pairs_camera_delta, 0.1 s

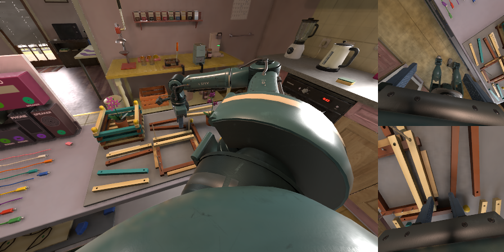R -47 -16 648, 0 74 68, -30 -65 70, 36. L -387 103 47, 0 73 68, 52 -58 63, 110. Base. Head -59 43. Camera 512, 0 -73 -68

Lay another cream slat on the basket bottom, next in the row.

R: position x=+22 y=-32 z=+35 rotation rx=+0.4 ry=-0.2 rz=-0.2 | L: position x=+0 y=+0 z=+0
